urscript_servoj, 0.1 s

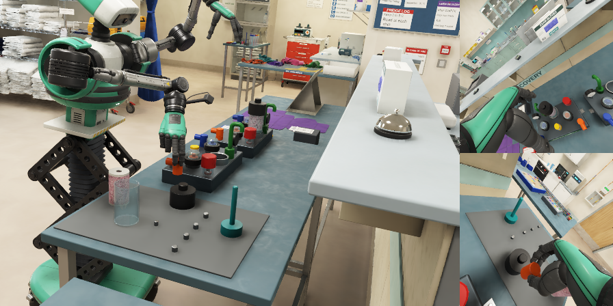R joints 117 61 -116 121 66 -102 129, 443 -305 127, 1 0 -100, 30 -95 1, 21, tips 15 29 124, 25 65 125, 7 66 125, -10 43 56, -22 42 51. L joints 118 60 -60 107 87 -108 44, 427 252 447, 0 0 -100, -100 0 0, 96, tips 15 12 123, 21 -106 124, 4 -106 125, -13 -107 122, -28 -104 102. Torso joints 273. Base. Camera 818 -1459 575, -18 93 -33, 97 21 8
servoj([2.0351, 1.0620, -2.0315, 2.1095, 1.1530, -1.7837, 2.2593]) # right
rq_move(198) # right
set_thumb([0.015, 0.029, 0.124]) # right
set_index([0.025, 0.065, 0.125]) # right
set_middle([0.007, 0.066, 0.125]) # right
set_ring([-0.010, 0.043, 0.056]) # right
set_little([-0.022, 0.042, 0.051]) # right
servoj([2.0528, 1.0526, -1.0534, 1.8614, 1.5251, -1.8888, 0.7666]) # left
rq_move(0) # left
set_thumb([0.015, 0.012, 0.123]) # left
set_index([0.021, -0.106, 0.124]) # left
set_middle([0.004, -0.106, 0.125]) # left
set_ring([-0.013, -0.107, 0.122]) # left
set_little([-0.028, -0.104, 0.102]) # left
set_torso([0.273])
set_base([0.000, 0.000, 0.0000])

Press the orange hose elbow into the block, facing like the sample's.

servoj([1.9892, 0.9516, -1.9753, 2.1760, 1.2324, -1.8500, 2.4270]) # right
rq_move(238) # right
set_thumb([0.018, 0.058, 0.113]) # right
set_index([0.022, 0.049, 0.120]) # right
set_middle([0.006, 0.051, 0.120]) # right
servoj([2.0517, 1.0532, -1.0536, 1.8616, 1.5245, -1.8877, 0.7661]) # left
set_base([0.000, 0.000, 0.0003])
